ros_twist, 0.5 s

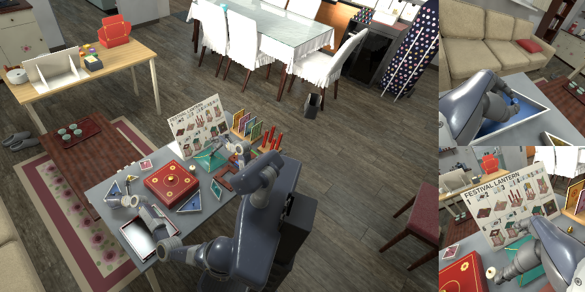R 419 -406 206, 69 33 -64, 43 -90 -1, 96, tips 15 -12 123, 21 106 124, 4 106 125, -13 107 122, -28 104 102. L 798 31 50, 64 -51 -57, -63 -78 0, 2, tips 15 -34 124, 16 -58 126, 7 -44 64, -10 -41 57, -21 -41 52. Base. Camera -6 542 1315, 25 -64 -73, -91 -42 5

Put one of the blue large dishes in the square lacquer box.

right_twist: {linear: {x: 0.000, y: 0.000, z: 0.000}, angular: {x: 0.00, y: 0.00, z: 0.00}}
right_gripper: {position: 0.096}
right_thumb: {thumb_x: 0.000, thumb_y: 0.000, thumb_z: 0.000}
right_index: {index_x: 0.000, index_y: 0.000, index_z: 0.000}
right_middle: {middle_x: 0.000, middle_y: 0.000, middle_z: 0.000}
right_ring: {ring_x: 0.000, ring_y: 0.000, ring_z: 0.000}
right_little: {little_x: 0.000, little_y: 0.000, little_z: 0.000}
left_twist: {linear: {x: -0.126, y: 0.041, z: 0.100}, angular: {x: 0.01, y: 0.01, z: -0.58}}
left_gripper: {position: 0.000}
left_thumb: {thumb_x: 0.002, thumb_y: 0.002, thumb_z: 0.001}
left_index: {index_x: 0.000, index_y: 0.000, index_z: 0.000}
left_middle: {middle_x: 0.000, middle_y: 0.000, middle_z: 0.000}
left_ring: {ring_x: -0.002, ring_y: -0.003, ring_z: -0.002}
left_little: {little_x: -0.001, little_y: -0.003, little_z: -0.003}
cmd_vel: {linear: {x: 0.000, y: 0.000}, angular: {z: 0.000}}
